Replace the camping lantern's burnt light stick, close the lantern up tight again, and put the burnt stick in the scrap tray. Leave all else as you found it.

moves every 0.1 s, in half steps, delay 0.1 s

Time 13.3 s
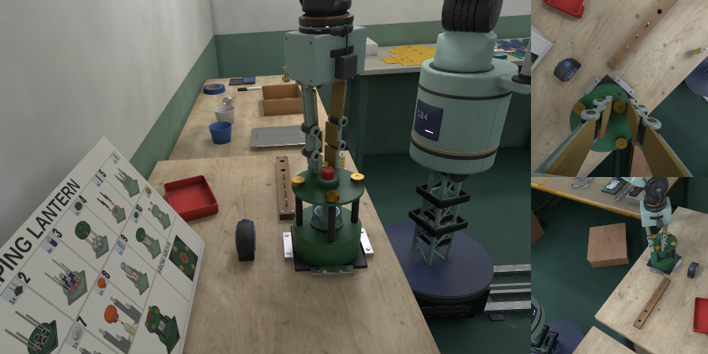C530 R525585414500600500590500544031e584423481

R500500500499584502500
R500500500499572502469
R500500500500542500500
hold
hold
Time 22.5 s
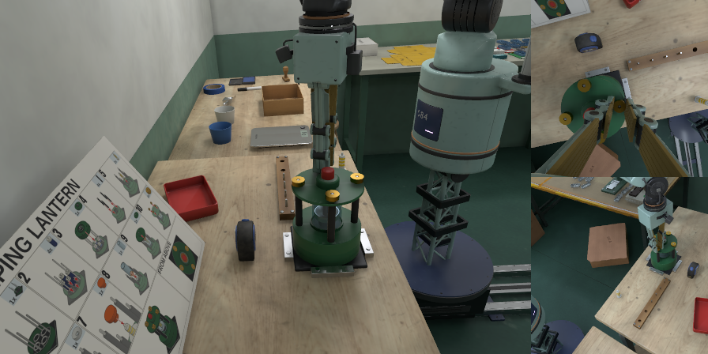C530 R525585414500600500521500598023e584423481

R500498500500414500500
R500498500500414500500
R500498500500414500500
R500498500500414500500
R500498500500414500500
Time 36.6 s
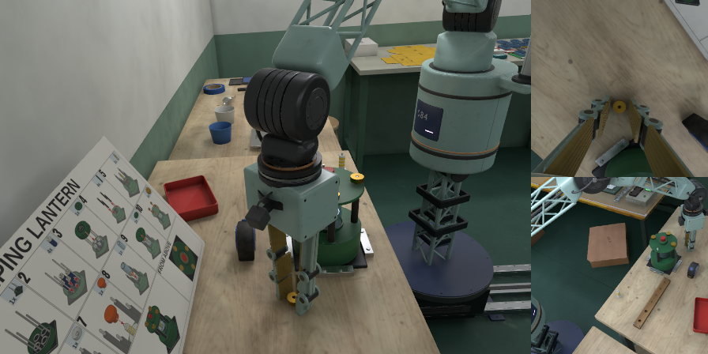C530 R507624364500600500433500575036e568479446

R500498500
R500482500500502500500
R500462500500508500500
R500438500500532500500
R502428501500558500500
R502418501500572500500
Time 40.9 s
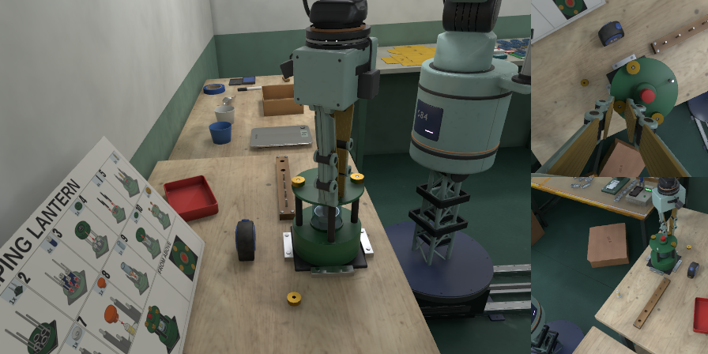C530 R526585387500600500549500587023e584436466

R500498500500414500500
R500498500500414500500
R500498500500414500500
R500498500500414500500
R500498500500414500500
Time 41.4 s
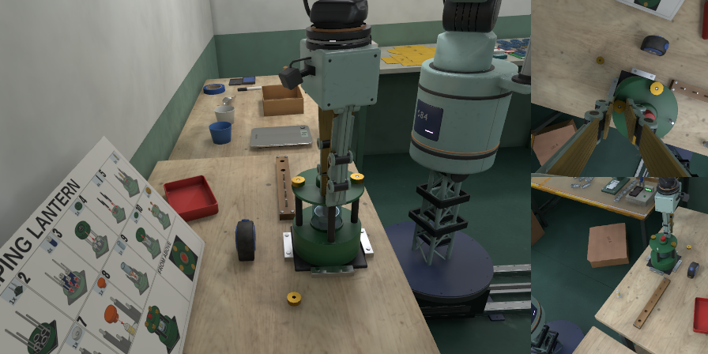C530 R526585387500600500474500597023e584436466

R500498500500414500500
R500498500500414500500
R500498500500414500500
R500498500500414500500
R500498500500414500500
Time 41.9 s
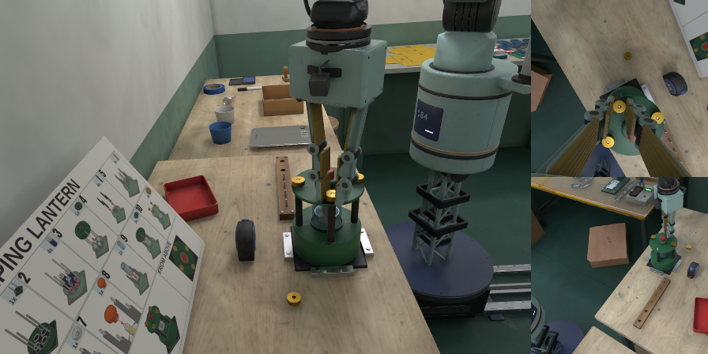C530 R526585387500600500414500551023e584435466

R500498500500414500500
R500498500500414500500
R500498500500414500500
R500498500500414500500
R500498500500414500500
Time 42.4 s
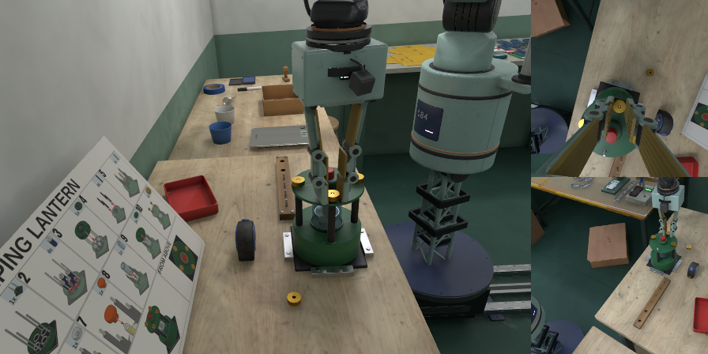C530 R526585387500600500403500476023e584435466

R500498500500414500500
R500498500500414500500
R500498500500412500500
R500498500500412500500
R500498500500414500500
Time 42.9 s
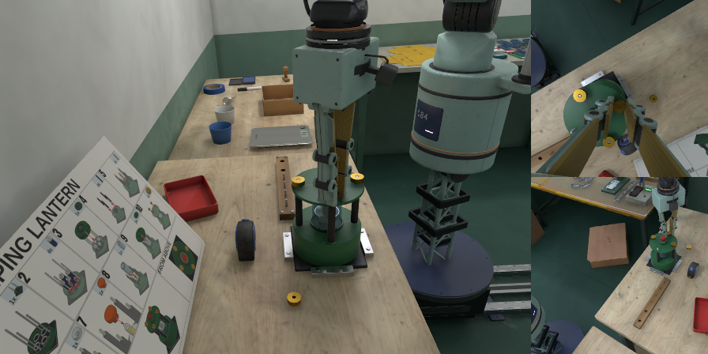C530 R526585387500600500447500415023e584435466

R500498500500422500510
R500498500500452500508
hold
hold
R500500500500508500500
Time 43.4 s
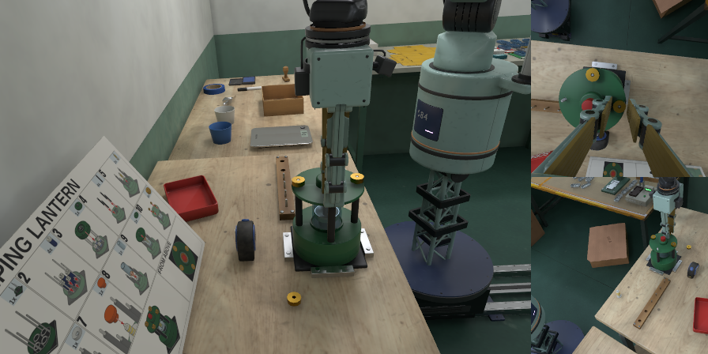C530 R526585387500600500497500400033e584435466

R500502500500538500500
R500500500500568500500
R500500500500584500500
R500500500500584500500
R500500500500584500500
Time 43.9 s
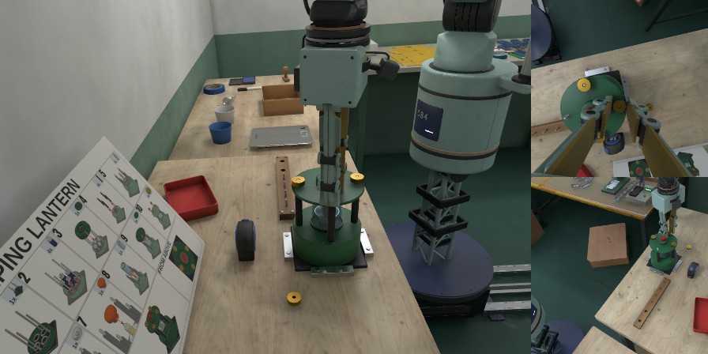C530 R526585387500600500459500409031e584435466

R500500500500586500500
R500500500500586500500
R500500500500586500500
R500500500501584498500
R500500500501584498500
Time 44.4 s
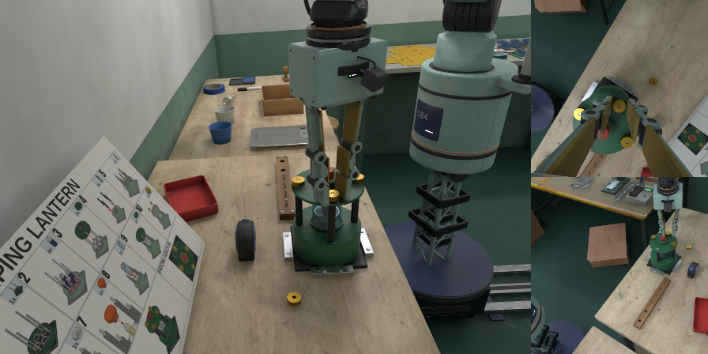C530 R526585387500600500404500471031e584435466

R500500500500584500500
R500500500500586500500
R500498500500586500500
R500500500500584500500
R500500500500584500500
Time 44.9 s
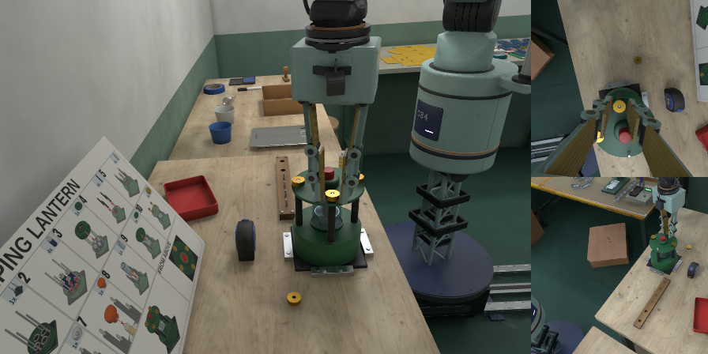C530 R526585387500600500408500538031e584435466

R500500500500586500500
R500502500500586500500
R500500500500584500500
R500498500500584500500
R500500500500584500500
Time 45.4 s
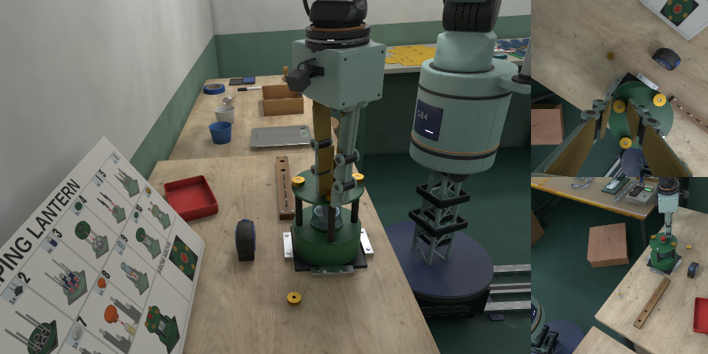C530 R526585387500600500460500591031e584435466

R500502500500584500500
R500500500500584500500
R500500500500586500500
R500500500500586500500
R500500500500584500500
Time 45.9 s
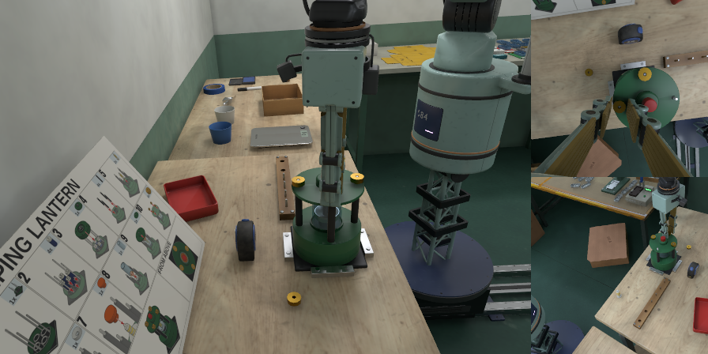C530 R526585387500600500541500591031e584435466

R500500500500584500500
R500500500500584500500
R500500500500586500500
R500500500500586500500
R500500500500584500500
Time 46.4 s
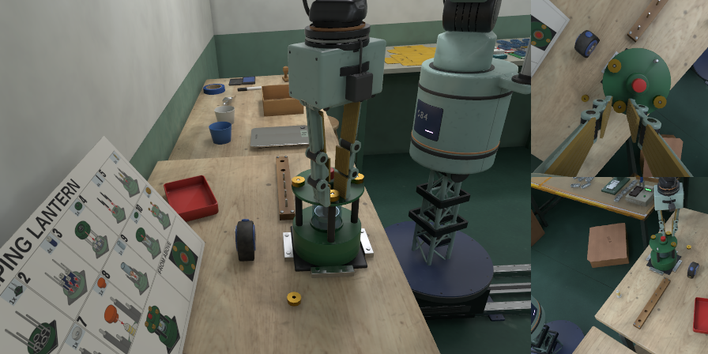C530 R526585387500600500590500544031e584435466

R500500500500572500469
R500500500500542500500
hold
hold
hold
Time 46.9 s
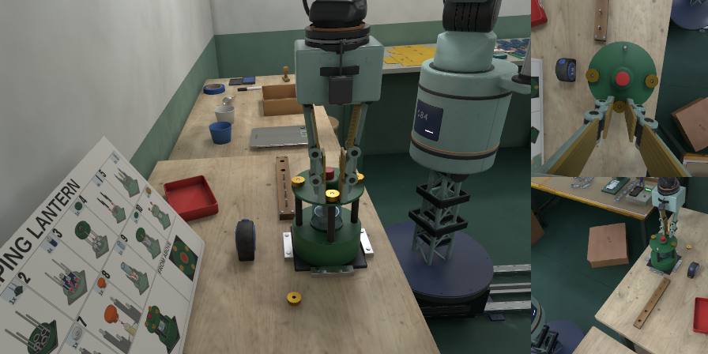C530 R526585387500600500600500496024e584435466

hold
hold
hold
R500498500500466500500
R500498500500430500500
R500498500500414500500
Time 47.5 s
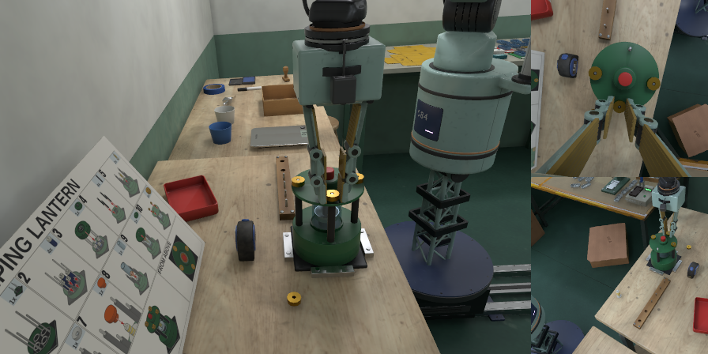C530 R526585387500600500598500520023e584435466

R500498500500414500500
R500498500500414500500
R500498500500414500500
R500498500500414500500
R500498500500414500500
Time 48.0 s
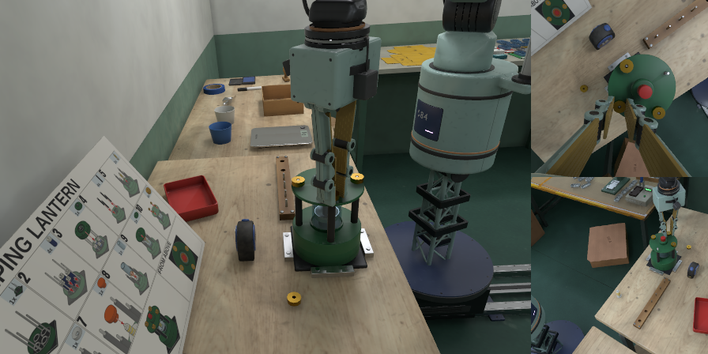C530 R526585387500600500556500583023e584436466

R500498500500414500500
R500498500500414500500
R500498500500414500500
R502498501500414500500
R502498501498414499500
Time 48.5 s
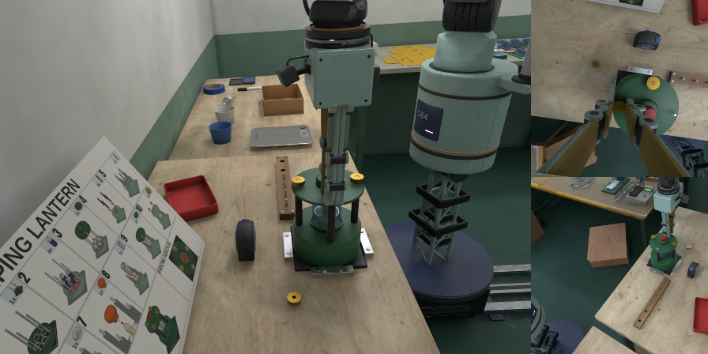C530 R526585387500600500490500599023e584436466

R500498500500414500500
R500498500500414500500
R500498500500414500500
R500498500500414500500
R500498500500414500500
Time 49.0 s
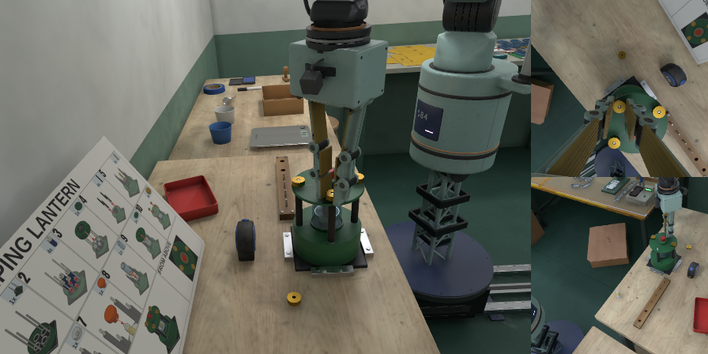C530 R526585387500600500423500564023e584435466

R500498500500414500500
R500498500500414500500
R500498500500414500500
R500498500500414500500
R500498500500412500500
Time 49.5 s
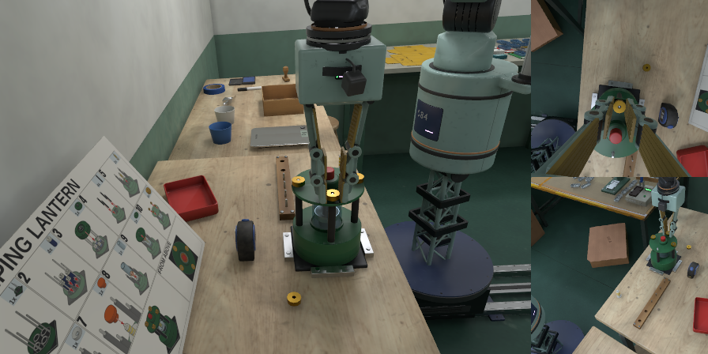C530 R526585387500600500400500492023e585435466

R500498500500414500500
R497498501500414500500
R497498501500414500500
R500498500500414500500
R500498500500414500500
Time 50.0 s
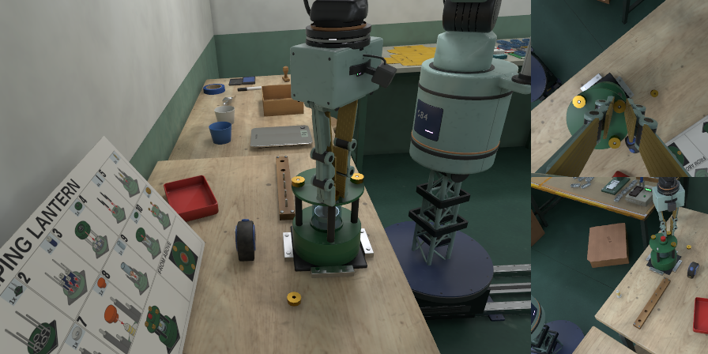C530 R526585387500600500440500420023e585435466

R500498500500414500500
R500498500500414500500
R500498500500414500500
R500498500500422500510
R500498500500452500508
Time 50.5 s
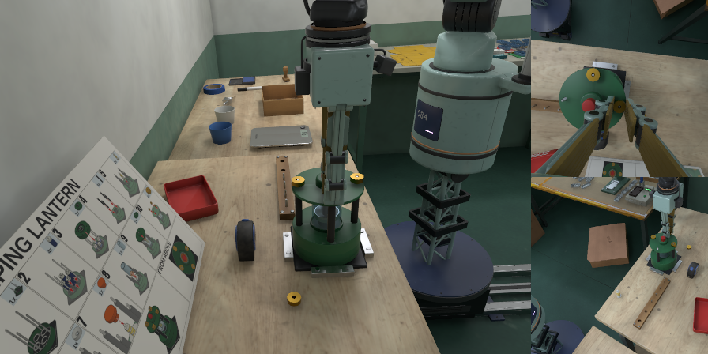C530 R526585387500600500506500400023e584435466

R500498500500482500500
hold
R500500500500508500500
R500502500500538500500
R500500500500568500500
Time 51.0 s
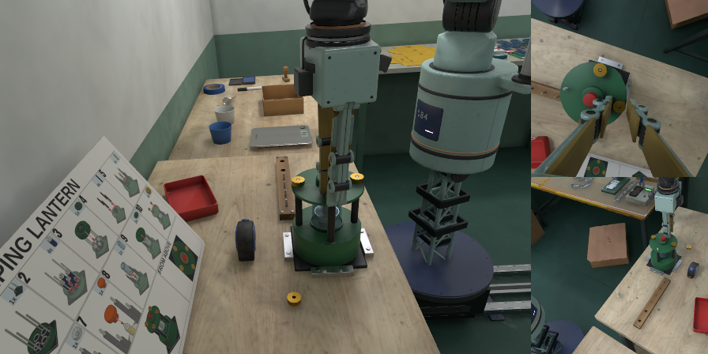C530 R526585387500600500516500401031e584435466

R500500500500584500500
R500500500500586500500
R500500500500586500500
R500500500500584500500
R500500500500584500500
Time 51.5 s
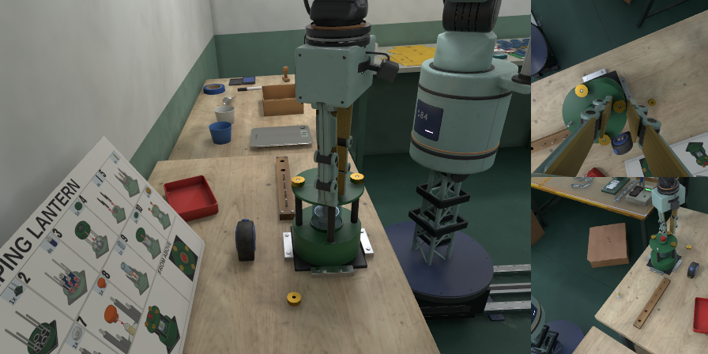C530 R526585387500600500439500421031e585435466

R500500500500586500500
R500500500500586500500
R500500500500584500500
R500500500500584500500
R500500500500586500500
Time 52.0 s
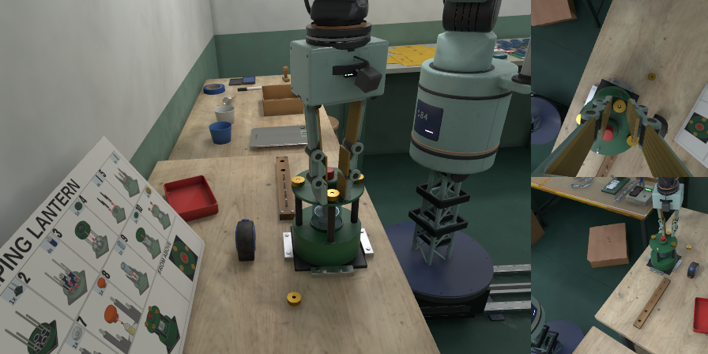C530 R526585387500600500401500485031e585435466

R500500500500586500500
R500500500500584500500
R500500500500584500500
R500500500500584500500
R500500500498584499500
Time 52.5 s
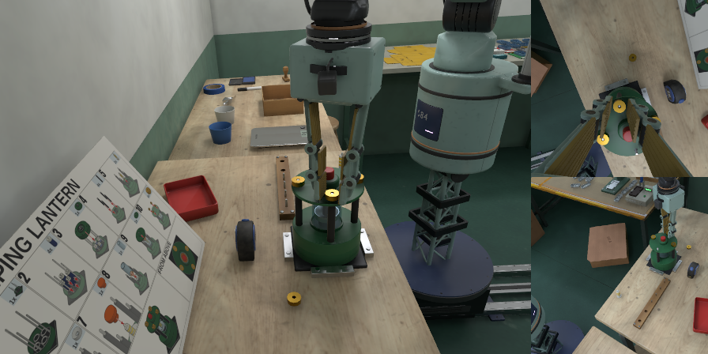C530 R526585387500600500414499552031e585435466

R500500500498586499500
R500500500500586500500
R500500500500584500500
R500502500500584500500
R500500500500586500500
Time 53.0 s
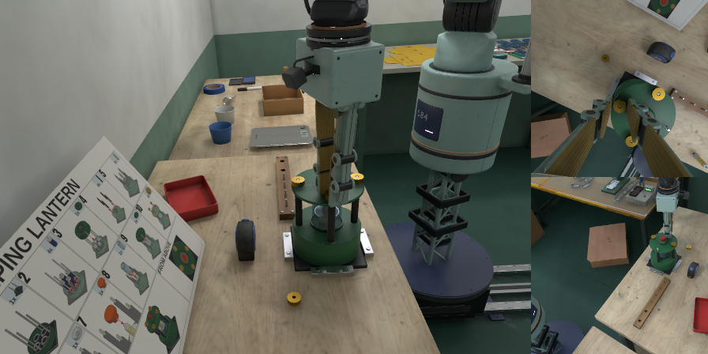C530 R526585387500600500474500597031e585435466

R500500500500586500500
R500500500500584500500
R500500500500584500500
R500500500498584499500
R500500500500586500500
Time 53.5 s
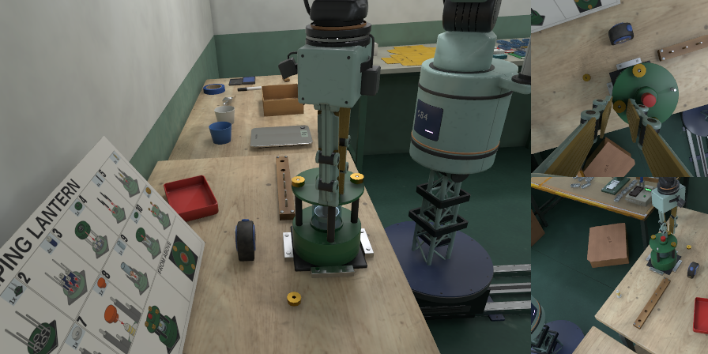C530 R526585387500600500548500588031e585435466

R500498500500586500500
R501500498500584500500
R500500500500584500500
R500500500500572500469
R500500500500540500500
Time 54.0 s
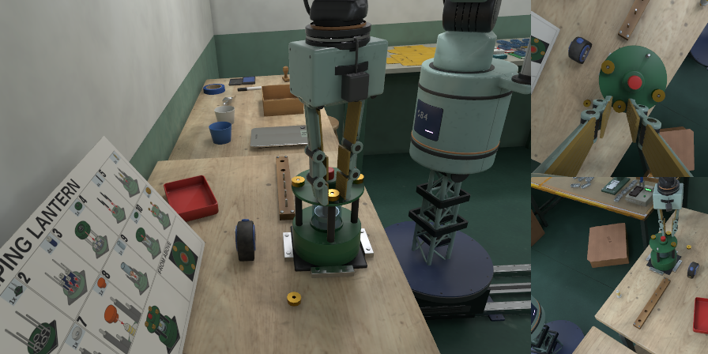C530 R526585387500600500597500525030e584435466

R500500500500514500500
hold
hold
hold
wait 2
R500500500500464500500
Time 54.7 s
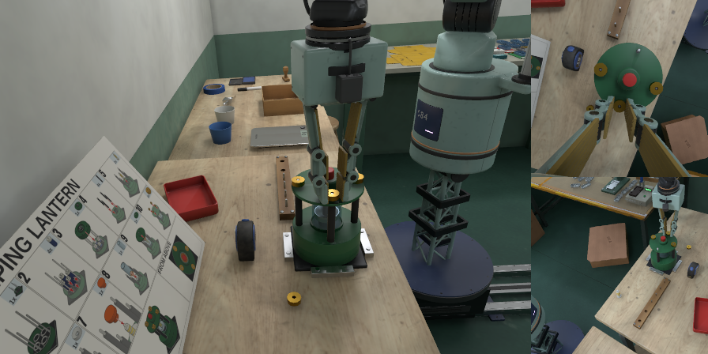C530 R526585387500600500598500519023e584435466

R500500500500430500500
R500500500500414500500
R500500500500414500500
R500500500500414500500
R500500500500414500500
